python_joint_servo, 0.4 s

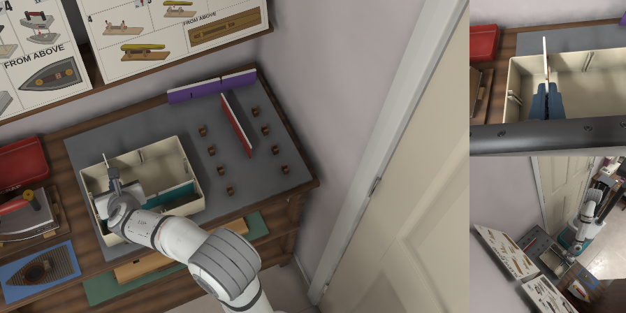R joints -26 11 127 -103 21 -58, 578 168 124, 76 -1 -65, -2 -100 0, 2. Torso joints 348. Base. Camera -128 170 1505, 42 -19 -89, -41 -91 0
arm.servo_j([-0.456, 0.200, 2.223, -1.796, 0.363, -1.012])
arm.gripper.move(0.002)
torso.move(0.348)
base.move(0.000, 0.000, 0.000)

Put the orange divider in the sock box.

arm.servo_j([-0.456, 0.281, 2.256, -2.059, 0.404, -0.727])
arm.gripper.move(0.000)
